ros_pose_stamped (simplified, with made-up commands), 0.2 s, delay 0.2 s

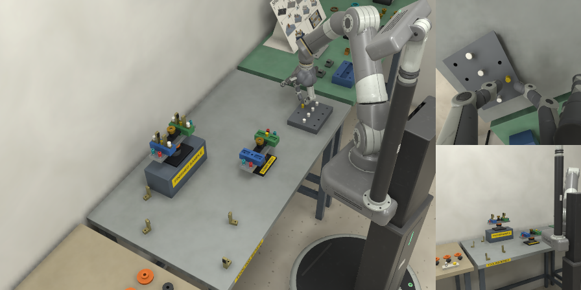R 537 -264 79, 1 0 -100, 95 -32 0, 22, tips 0 -23 176, 30 124 157, 0 21 178, -30 125 157. Base. Camera -455 1213 1494, 53 -49 -69, -72 -69 -6
pose: {position: {x: 0.5375, y: -0.2642, z: 0.0790}, orientation: {x: 0.812, y: 0.583, z: 0.002, w: 0.002}}
gripper: {position: 0.0216}
thumb: {thumb_x: 0.0000, thumb_y: -0.0235, thumb_z: 0.1757}
index: {index_x: 0.0303, index_y: 0.1242, index_z: 0.1573}
middle: {middle_x: 0.0000, middle_y: 0.0214, middle_z: 0.1780}
ring: {ring_x: -0.0303, ring_y: 0.1248, ring_z: 0.1568}
base: {forward: 0.0000, left: 0.0000, turn_left: 0.000}

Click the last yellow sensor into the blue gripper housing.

pose: {position: {x: 0.5372, y: -0.2632, z: 0.0553}, orientation: {x: 0.812, y: 0.583, z: 0.002, w: 0.001}}
gripper: {position: 0.0116}
thumb: {thumb_x: 0.0000, thumb_y: -0.0185, thumb_z: 0.1757}
index: {index_x: 0.0303, index_y: 0.1239, index_z: 0.1571}
middle: {middle_x: 0.0000, middle_y: 0.0164, middle_z: 0.1780}
ring: {ring_x: -0.0303, ring_y: 0.1253, ring_z: 0.1569}
